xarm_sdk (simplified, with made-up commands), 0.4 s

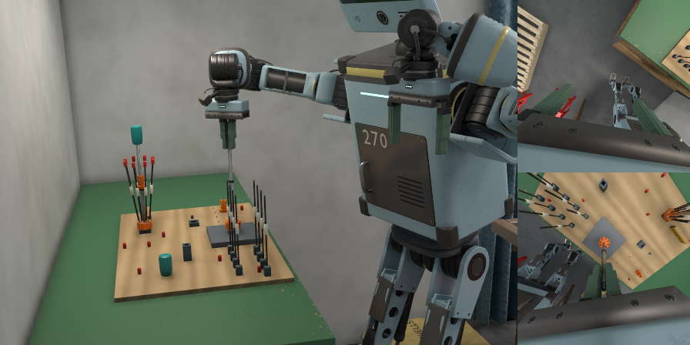R 395 -298 280, 0 0 -100, 58 -81 -1, 9. L 322 333 378, 0 0 -100, 0 -100 0, 110. Base. Camera 1141 1167 625, -48 -84 -25, -86 50 -4
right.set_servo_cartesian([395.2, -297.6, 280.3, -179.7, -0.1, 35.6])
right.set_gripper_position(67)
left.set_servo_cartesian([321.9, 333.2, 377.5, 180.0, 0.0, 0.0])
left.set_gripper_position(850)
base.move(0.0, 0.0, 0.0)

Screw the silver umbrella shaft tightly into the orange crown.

right.set_servo_cartesian([395.1, -297.4, 278.1, -179.7, 0.0, 35.5])
right.set_gripper_position(0)
left.set_servo_cartesian([321.9, 333.4, 377.8, 180.0, -0.1, 0.0])
base.move(-0.2, -0.1, 0.0)
